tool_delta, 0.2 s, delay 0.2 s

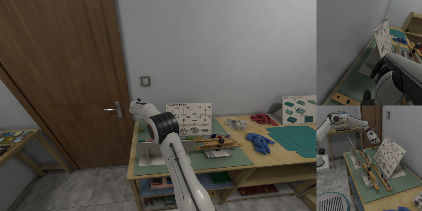R -38 645 768, -3 92 40, 100 -1 10, 22, tips 24 36 155, 24 98 156, 8 62 105, -14 57 94, -31 55 85. Base. Camera 775, 0 53 85, 100 0 0

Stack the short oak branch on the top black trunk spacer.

R509471583501501500499t500500499i500500500m500500500r500501500l500500500 B500500500
